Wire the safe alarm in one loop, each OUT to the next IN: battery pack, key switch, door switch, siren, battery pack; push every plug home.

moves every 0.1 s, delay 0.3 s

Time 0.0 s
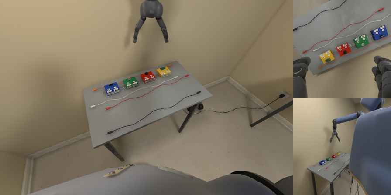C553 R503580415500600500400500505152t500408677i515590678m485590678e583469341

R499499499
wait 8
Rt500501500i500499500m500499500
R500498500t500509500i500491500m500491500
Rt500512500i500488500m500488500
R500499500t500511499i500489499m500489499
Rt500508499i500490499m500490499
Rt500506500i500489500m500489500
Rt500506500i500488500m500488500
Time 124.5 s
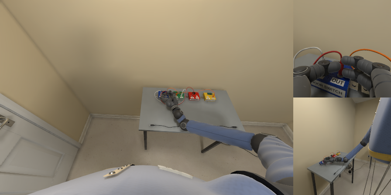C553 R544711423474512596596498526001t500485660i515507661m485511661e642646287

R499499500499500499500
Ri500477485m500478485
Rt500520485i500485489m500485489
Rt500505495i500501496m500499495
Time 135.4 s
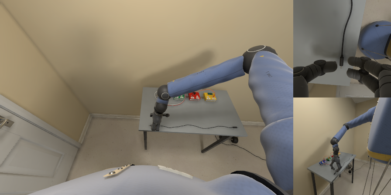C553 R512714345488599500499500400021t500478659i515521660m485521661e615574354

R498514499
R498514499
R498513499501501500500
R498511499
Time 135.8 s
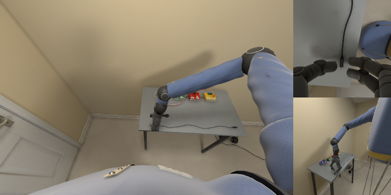C553 R512717345488599500499500400021t500478659i515521660m485521661e615576354

R499508499
R499505499
R499502499
hold
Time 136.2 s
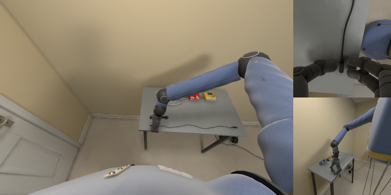C553 R512723345488599500498500400021t500478659i515521660m485521661e614582353

hold
Rt500504500i500496501m500494500
hold
Rt500504500i500496501m500494500
Rt500504500i500495501m500494500
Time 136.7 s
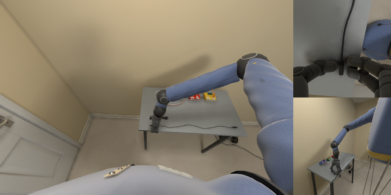C553 R512724345488599501498500400021t500478659i515521660m485521661e614582353

Ri500495500m500494499
Rt500504499i500495500m500494499
Rt500504499i500495500m500494499
Rt500499500i500495500m500501500
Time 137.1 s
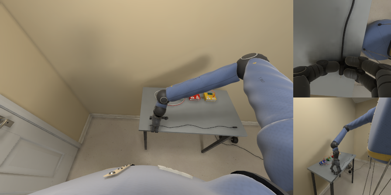C553 R512724345488599500498500400008t500483659i515515660m485513661e614582353

Ri500495500
Rt500502499i500499500m500498499
Rt500505498i500499499m500495499
Ri500500499
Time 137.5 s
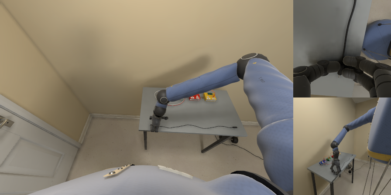C553 R512724345488599501498500400004t500484659i515510660m485511660e614582353

Rm500496498
R499500499
Ri500498499
hold
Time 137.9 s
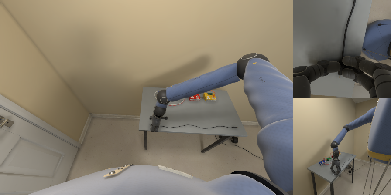C553 R512724345488599501498500400003t500485659i515510660m485510661e614582353

hold
Rt500506497i500496498m500494497
R500499499t500507497
R500496499t500507496m500493497
R501491500500501500500t500508496i500495498
R502482501500504500500m500492496
R505475501500509499500t500509495i500495497
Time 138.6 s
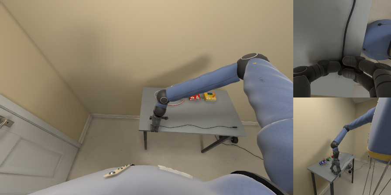C553 R512724345488599501498500400003t500485659i515510660m485510661e614582353

R508468504500518498500i500494497m500491496
R511464507499527498500
R514465510498535497500t500510494i500493496m500490495e516488494
R515468512498541497500e512489495
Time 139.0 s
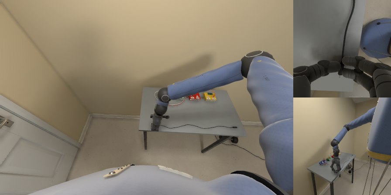C553 R514716346489599502488500401002t500485659i515510660m485511661e618577352

R516472514498545497500t500511493i500493496m500489494e510489496
R516475515497546497500e509488497
R517478517496547497500t500512493i500492496m500488494e509488497
R518479518496547497500
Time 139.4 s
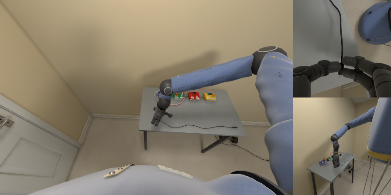C553 R520704350493600504445500417002t500485659i515509660m485510661e623572351

R520482519496547498500t500513492i500491495m500487493
R522483520496547499500
R523485521495547500500t500515491i500490494e523495486
R525487523494546501500e525494484
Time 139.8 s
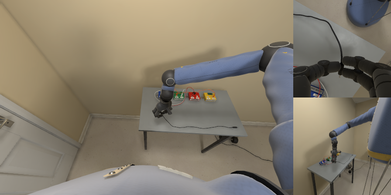C553 R527694357499600502404499471002t500485659i515509660m485510661e627567349

R527488524493545503500m500486492
R529489525493545505500t500516490i500489494m500485491
R530491524493541507500
R530493522494536508500
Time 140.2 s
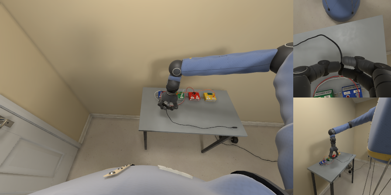C553 R538688367498600495408500540001t500486659i515509660m485510661e636565344

R532493522494534511500t500517489i500488493m500484491
R536493525495536515500
R542495526496536519500t500518488m500483490
R544497526498534522500
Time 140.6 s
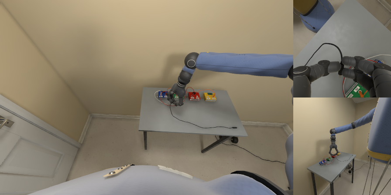C553 R550684377484598490448500585001t500486659i515508660m485510661e650568331

R545498525501532523500t500519487i500487492m500482489
R545499524504531524500
R543501522507530524500
R539502520509528522500t500520486i500486491m500481488e524515440
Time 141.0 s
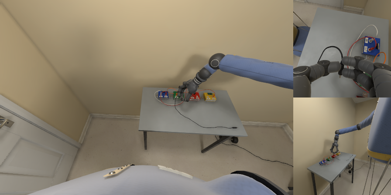C553 R569682391452588501504501600001t500486659i515508660m485510662e673575302

R536503518511526519500e518513448
R534504516512526517500e513515454
R532506514513525516500t500521485i500485491m500480488
R530508514514526514500
